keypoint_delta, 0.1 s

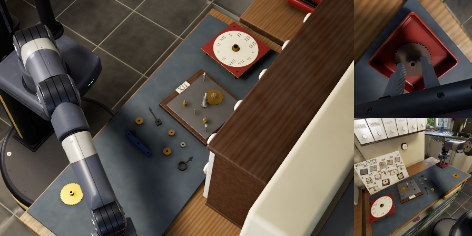R -146 1432 411, 0 100 0, -91 0 -42, 28. Base. Camera 1478, 1 87 50, 100 -1 0

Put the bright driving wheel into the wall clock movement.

R486481514499501502501501498 B500500500
